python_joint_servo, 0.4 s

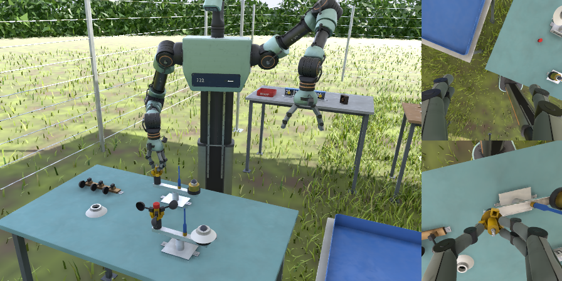R joints -33 18 128 17 -92 -49, 249 -274 165, 2 4 -100, 49 87 5, 25, tips 0 -22 146, 12 20 146, -12 21 146. L joints -21 136 122 121 -49 119, 411 362 452, 0 0 -100, 0 -100 0, 126, tips 0 75 145, 12 -74 147, -12 -74 147. Torso joints 929. Base. Camera 1724 58 885, -93 -4 -36, -5 100 2
right.servo_j([-0.572, 0.317, 2.238, 0.304, -1.610, -0.861])
right.gripper.move(0.025)
right.move_thumb(0.000, -0.022, 0.146)
right.move_index(0.012, 0.020, 0.146)
right.move_middle(-0.012, 0.021, 0.146)
left.servo_j([-0.368, 2.381, 2.126, 2.110, -0.848, 2.077])
left.gripper.move(0.126)
left.move_thumb(0.000, 0.075, 0.145)
left.move_index(0.012, -0.074, 0.147)
left.move_middle(-0.012, -0.074, 0.147)
torso.move(0.929)
base.move(0.000, 0.000, 0.000)

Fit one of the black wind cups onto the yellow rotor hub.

right.servo_j([-0.571, 0.386, 2.314, 0.362, -1.669, -0.793])
right.gripper.move(0.024)
right.move_thumb(0.000, -0.021, 0.145)
left.servo_j([-0.369, 2.382, 2.125, 2.111, -0.847, 2.076])
